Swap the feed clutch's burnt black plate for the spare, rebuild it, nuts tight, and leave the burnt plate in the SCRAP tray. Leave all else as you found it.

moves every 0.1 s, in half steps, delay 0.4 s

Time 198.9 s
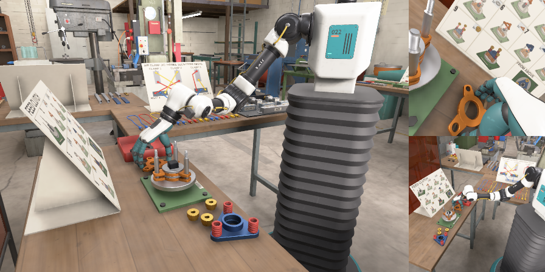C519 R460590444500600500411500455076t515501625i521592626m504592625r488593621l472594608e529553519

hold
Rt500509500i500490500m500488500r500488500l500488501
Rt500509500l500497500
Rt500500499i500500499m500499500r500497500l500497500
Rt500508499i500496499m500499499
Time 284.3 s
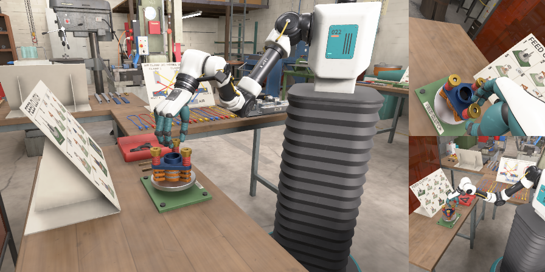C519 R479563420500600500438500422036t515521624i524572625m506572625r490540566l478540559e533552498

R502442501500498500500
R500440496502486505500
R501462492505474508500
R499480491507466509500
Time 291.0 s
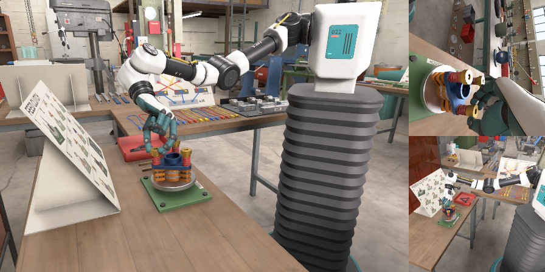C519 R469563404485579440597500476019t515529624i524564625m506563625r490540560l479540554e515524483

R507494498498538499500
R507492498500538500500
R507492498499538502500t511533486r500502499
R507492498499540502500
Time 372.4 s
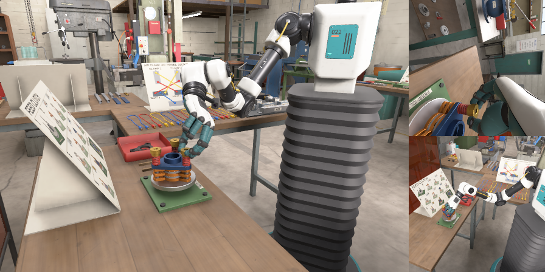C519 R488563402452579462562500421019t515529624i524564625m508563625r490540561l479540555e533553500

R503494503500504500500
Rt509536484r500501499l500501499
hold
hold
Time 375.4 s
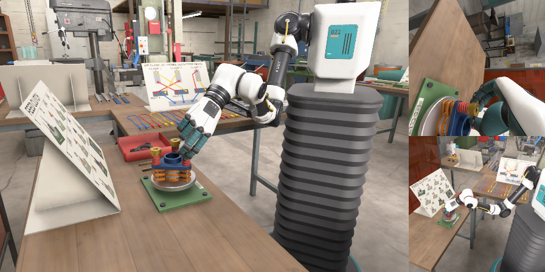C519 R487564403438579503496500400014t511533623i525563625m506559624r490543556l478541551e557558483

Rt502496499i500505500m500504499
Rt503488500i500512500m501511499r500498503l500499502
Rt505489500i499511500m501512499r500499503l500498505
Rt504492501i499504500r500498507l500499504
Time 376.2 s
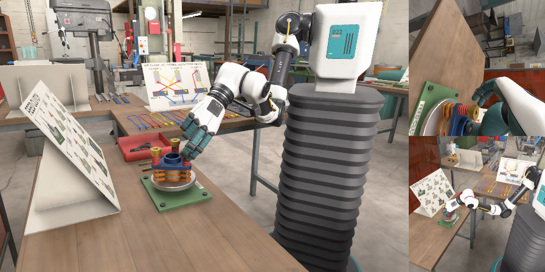C519 R490563402439579503496500400041t514519624i524576625m506574625r490542559l478540554e558558482

Rl500500502
hold
R502496501500498500500r500499501
R501496503500486500500
R502496505500474500500l501499501
R502496507500466500500
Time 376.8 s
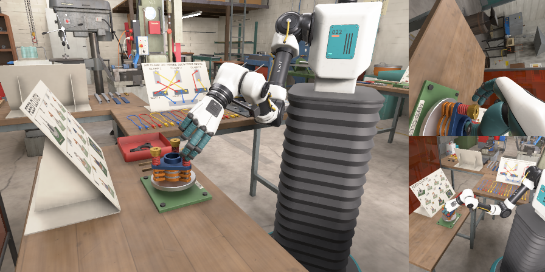C519 R489563402439579503496500400040t515519624i524574625m506575625r490541565l478540558e558558482

R502498505500464500500
R502498505500464500500
R502496505498464499500
R502494505498464499500
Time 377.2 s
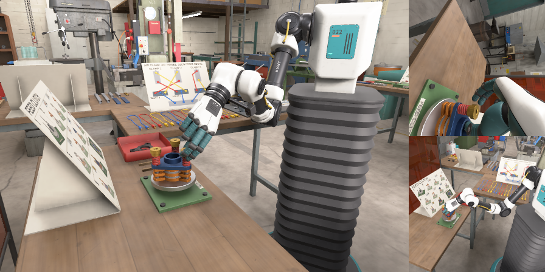C519 R489563402439579495508500400040t515519624i524574625m506574625r490540566l479539559e555558485

R502496505500464500500
R500498504500464500500
R500498504500464500500
R500498504500464500500
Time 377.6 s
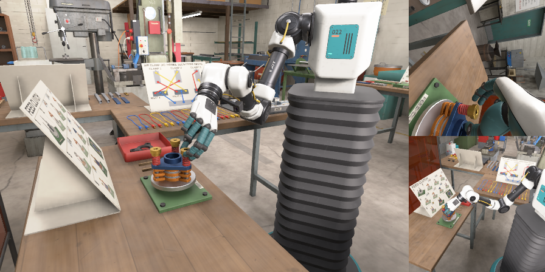C519 R489563403442579480533500406040t515519624i524574625m506574625r490540566l479539559e547558492

R500496504501466498500
R501496503499478497500
hold
hold
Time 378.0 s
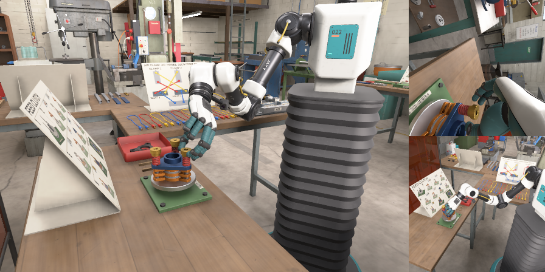C519 R489563403448578466556501417040t515519624i524574625m506574625r490540566l479539559e538556498

hold
R500496500t500505500i500496500m500496501
hold
R500494500t500505500i500496500m500496500
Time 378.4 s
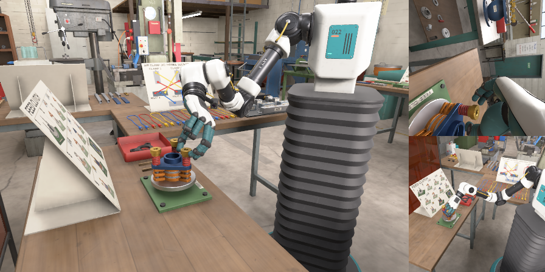C519 R489563403454579459566500425040t515519624i524574625m506574625r490540566l479539559e532553501

Rt500505500i500496500m500494500
Rt500504500i500496500m500494500
Rt500504500i500496500
Rt500505500i500496500m500494500
Rt499500500i500496500m500494500
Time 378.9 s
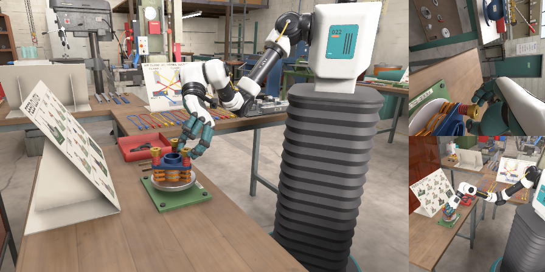C519 R489563403454579459566500425031t515524625i524570625m506570625r490540566l479539559e532552501

Rt500502499i500499500m500499499
Rt501518495i499493498m500493496r500501498l500500499
R502498501t504534486i498486495m499486492r500500497l500500497
Rt505543479i497480492m499480490l501500497
Rt505541480r500500497
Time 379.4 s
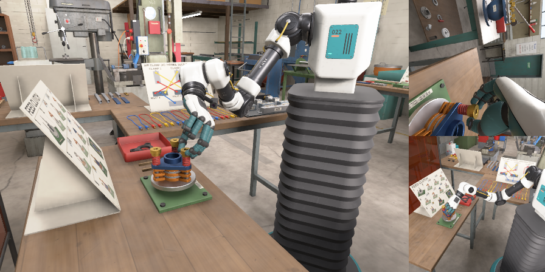C519 R489563403454579459566499425023t515526625i524565626m506564626r490540566l479539559e532552501

Ri497480492m499479490r500500497l501501497
R506494500500502500500
R507494498500512500500r500500497
R508492497500526500500r500501497l500500498
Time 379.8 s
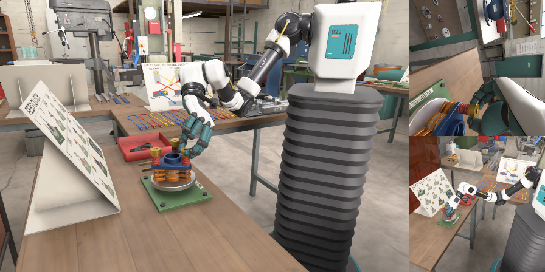C519 R488563403454579459566500425018t515530624i524564625m506564625r490540563l479539557e532552501

R508492497497534501500
R508492497497532501500
R505492498497522501500r500501498l500501498
Rt509540479i496483493
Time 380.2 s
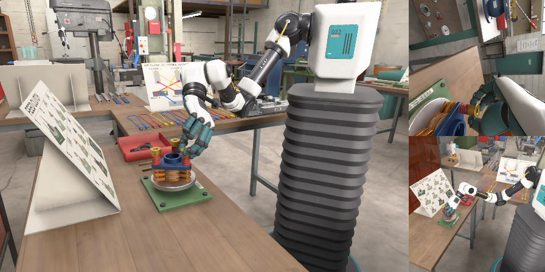C519 R488563403452579462562500421017t514531624i524563625m502562625r490540560l479540554e533553500

hold
Rt510541479r499501499l500501499
R504490500499502502500
R505490498499512502500
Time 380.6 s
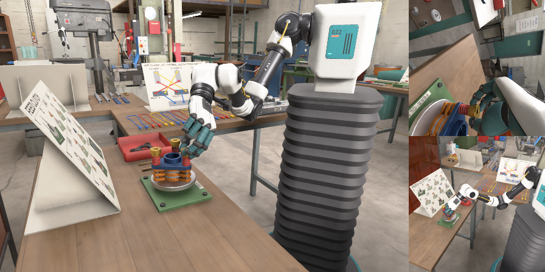C519 R489564403446579471547500412016t511530624i525561624m502562625r490541558l479540552e540556497

R505490498500522500500
R506490496500528500500
R505490498499528502500t512541479r500501499
R505490498499518502500
hold
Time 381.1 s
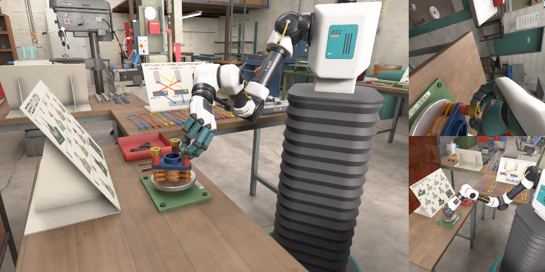C519 R489564403444579474543500410017t511530624i524561624m502562625r490542556l478542551e542557496

R506490500499504502500
Rt514541478i497483493m503483491
hold
R506490500500504500500
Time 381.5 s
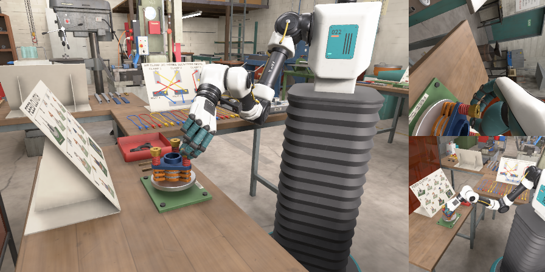C519 R488564402442579482530500405016t510530624i524561624m502560624r490543556l478542551e547558492

R508492501500512500500
R511492500498522499500
R511492500500528500500t512540479i496480493m498483492
R511492498500528500500
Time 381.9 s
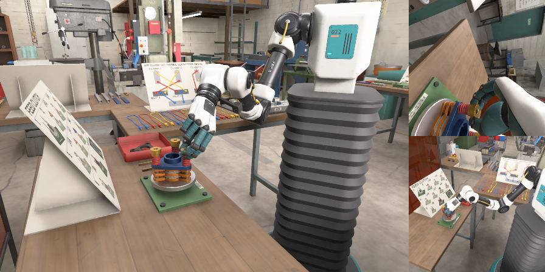C519 R488564402441579482529500404016t512530624i524562624m507561625r490543556l478542551e547558492

R513492501500518500500
Rt514541479i497481492
hold
hold
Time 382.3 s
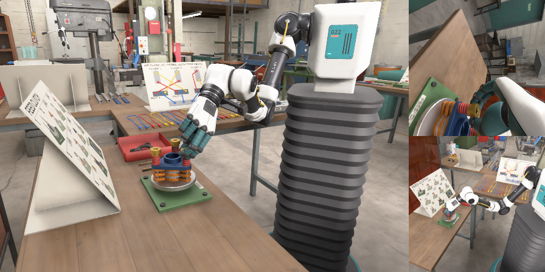C519 R488564402439579491516500401016t512531624i524562624m508561624r490543556l478542551e551558489

R513492501500512500500t515540478m497483491
R515492499500522500500
R515492499500526500500i495481491m497482491
R513492499500526500500t515540478
R511492498500518500500
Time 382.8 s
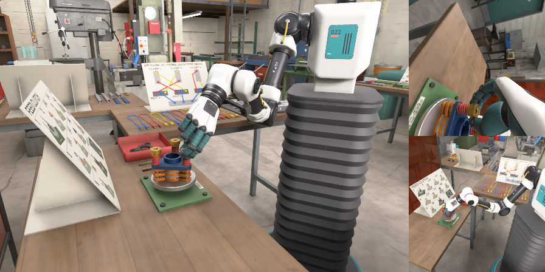C519 R488564402439579493511500401015t512531624i525561625m509561625r490543556l478542551e553559487

Rt517540478i498481493
hold
R513490501
R513492501500506500500t518541477i496480491
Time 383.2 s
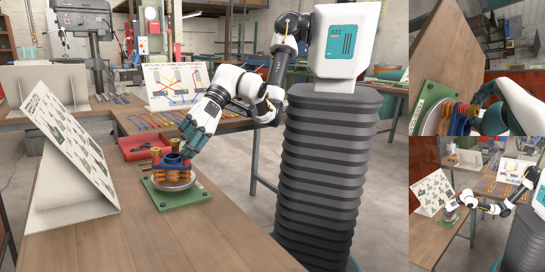C519 R488564402439579502496500400015t511531624i523562624m509562625r490543556l478542551e558558483

R513494499500518500500
R514492497500530500500
R517492496500526500500
Rt508539480i498482493
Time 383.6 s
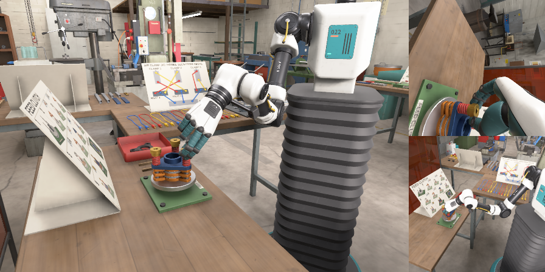C519 R488563402438579504494500400016t512531624i524562625m509562625r490543556l478542551e558558482

hold
hold
Rt506521493i499491497m498491496
Rt502500500i499500500m500499500
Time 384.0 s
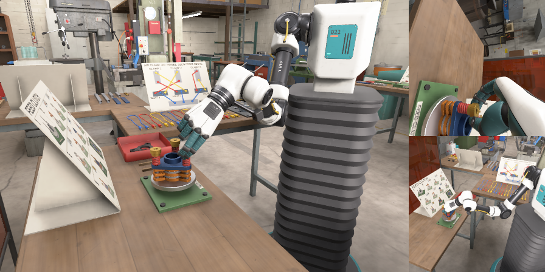C519 R487564402439578513480500402015t512531624i523562625m509561624r490543556l478542551e561557479

Rt502498500i499502500m500502500
Rt502497500i499504500m501504500
Rt504490500i500511500m500509499r500499502l500499501
Rt505490500i500514500m499511499r500498506l501498505
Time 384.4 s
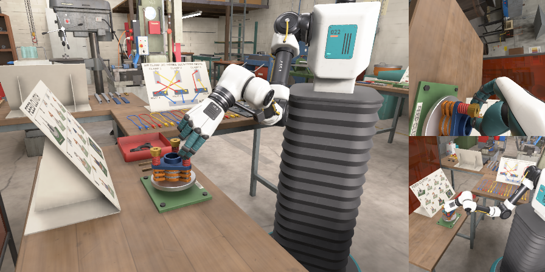C519 R488564402439578513479500402015t509531623i523562625m509561625r490543556l478542551e562557479

Rt505491500i501507501r500499504l500499504
Rt503498500i501501500m499503500r500499503l501498504
Rt501501500m498499500r500499505l500499504
Rm498498501l501499504
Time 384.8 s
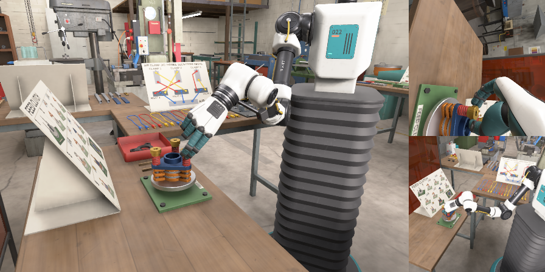C519 R490563402439578513479500402027t510525624i523567625m509567625r490542556l478541551e562556478

Rt500502500r500500504l500501503
Rr500500502l501500502
R503496503500492500500l500500501
R502496505500478500500
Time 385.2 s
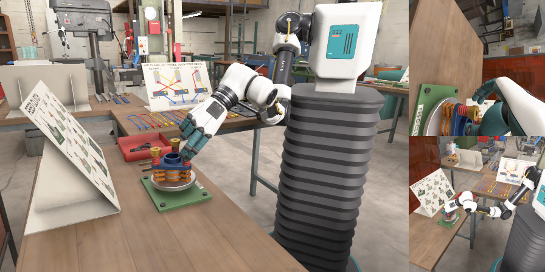C519 R489563402440579513478500402042t515518624i524574625m508575625r490540561l478539556e562556478

R502496507500466500500
R500496506498462499500
R502498505498462499500
R502496505500462500500
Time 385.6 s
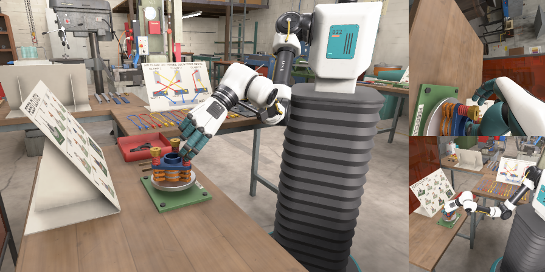C519 R490563402439579512480500402039t515520624i524574625m506574626r490540566l479539559e562557478

R502496505500462500500
R500496504500462500500
R500496504500462500500
R500496506501464498500
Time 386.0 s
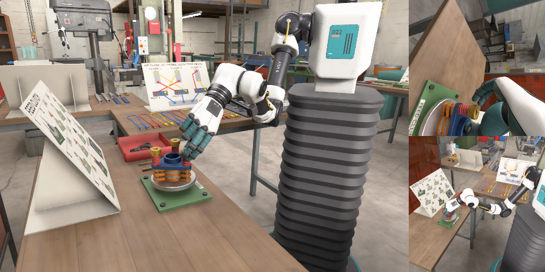C519 R489563402438579496505500400039t515520624i524574625m506574626r490540566l478539560e556559485

R500496506501464498500
R500498506500462500500
R500498504498462499500
R500496504498462499500
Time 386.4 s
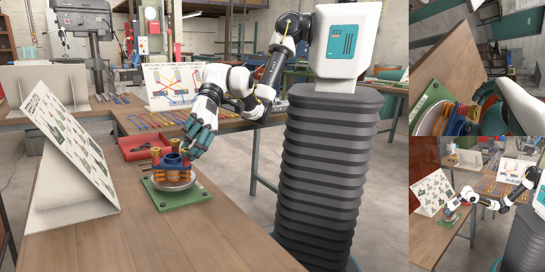C519 R489563402441578480532500405039t515520624i524574625m506574626r490540566l478539560e547558492

R500494504500470500500
R501496503500484500500
hold
hold
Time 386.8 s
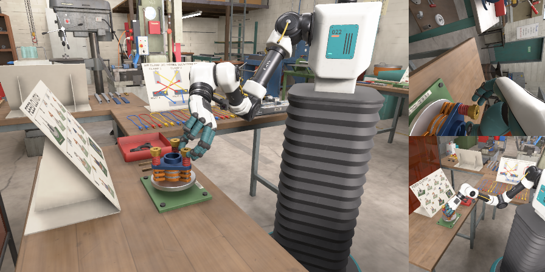C519 R489563403448579466556500417039t515520624i524574625m506574626r490540566l478539560e537555499

hold
R502496501t500504500i500496500m500495499
R500494500m500495499
Ri500496500m500495500
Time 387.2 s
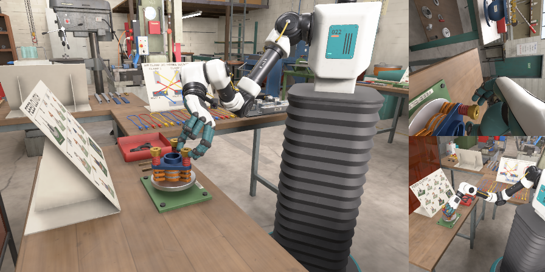C519 R489563403454579459566500425039t515520624i524574625m506574626r490540566l478539560e532553501

Rt500504500i500496500m500496500
Ri500496500m500496500
Rt500503500i500496500m500495500
Rt500503500i500496500m500496500
Rt500504500i500496500m500498500
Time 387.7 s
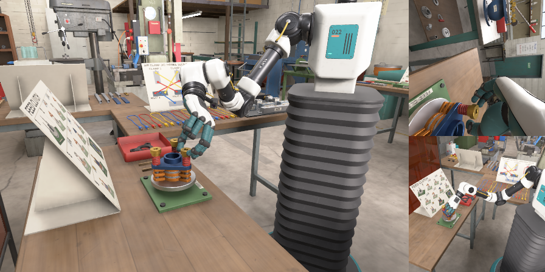C519 R489563403454579459566500425031t515523624i524570625m506569625r490540566l478539560e532552501

Rt500499500i500496500m500501500
Rt501513496i499495498m500493497r500500499l501500499
Rt503528490i498488496m499486494r500500497l501500497
Rt503531488i498487495m499484493
Rt503526491i498488496m499487495r500500497
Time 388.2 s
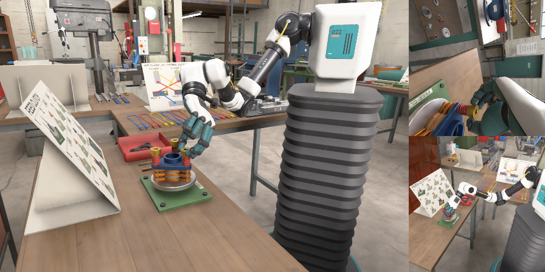C519 R489563403454579459566500425023t515527624i524565625m506565625r490540566l478539560e532552501

R504496500t503527490i497486496m500485494r500500497l501501497
R504496500500502500500t504533486i497483494m500482492
R504494500500514500500t504537483i497482493m500481491r500500497
R505494498500526500500r500501497l500500498
R505496498498532499500l500500498
